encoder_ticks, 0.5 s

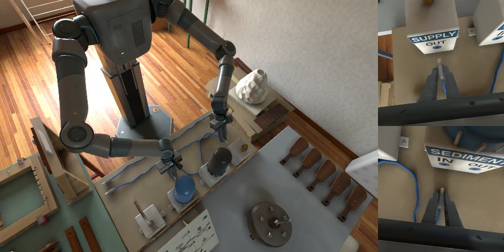R joints 72 34 -103 86 -118 61 69, 678 -219 17, 22 -2 -98, -11 -99 0, 16. L joints 62 29 -84 86 -136 65 58, 728 145 45, 42 -5 -91, -11 -99 0, 16. Torso joints 820. Base. Camera 901 -400 1017, -33 40 -85, 70 72 6
2870,2433,873,3027,709,2742,2835,16,2749,2381,1089,3028,504,2791,2708,16,820,0,0,2048

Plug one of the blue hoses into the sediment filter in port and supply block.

2898,2409,837,3078,613,2814,2927,8,2749,2381,1089,3029,504,2791,2708,0,820,0,0,2048
